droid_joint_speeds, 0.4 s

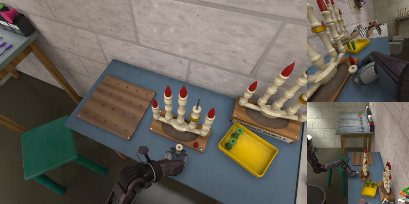R joints 12 6 35 105 -32 -62 97, 452 -508 21, 75 -33 -57, -40 -92 0, 5, tips 13 26 104, 14 50 105, 6 37 59, -8 34 53, -17 33 48. Torso joints 570. Base. Camera 270 -460 672, 51 4 -86, -6 -100 -8

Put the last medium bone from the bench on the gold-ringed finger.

[0.24, 0.20, -0.09, 0.24, 0.06, -0.52, -0.21, 1.00, 0.000, 0.000, 0.000, 0.000, 0.000, 0.000, 0.000, 0.000, -0.007, 0.000, 0.000, -0.007, -0.001, 0.000, -0.006, 0.001, 0.000, 0.000, 0.000]
